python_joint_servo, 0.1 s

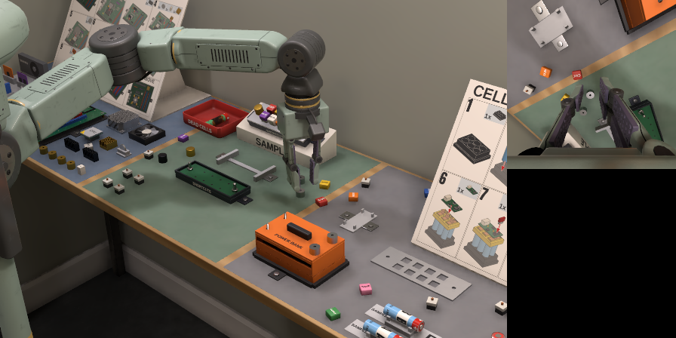R joints 2 98 86 86 82 94 49, 622 -409 61, -1 0 -100, -67 74 0, 27. Torso joints 563. Base. Camera -648 -953 856, 78 40 -49, 43 -90 -5
arm.servo_j([0.043, 1.708, 1.500, 1.494, 1.431, 1.649, 0.853])
arm.gripper.move(0.027)
torso.move(0.563)
base.move(0.000, 0.000, 0.000)

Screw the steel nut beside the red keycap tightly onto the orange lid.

arm.servo_j([0.013, 1.714, 1.527, 1.482, 1.430, 1.630, 0.507])
